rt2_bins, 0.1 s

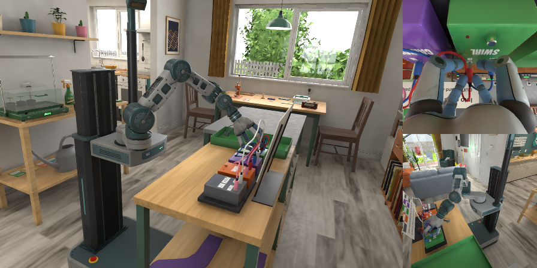R 641 224 104, 72 3 -70, 47 72 51, 33, tips 0 -32 157, 33 0 157, 0 19 156, -19 0 157. Base. Camera 899 -948 517, -41 86 -31, 89 45 6

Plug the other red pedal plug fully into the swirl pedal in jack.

0 128 128 128 128 128 128 227 128 128 128 128 128 128 128 128 128 128 128 128 128 128 128
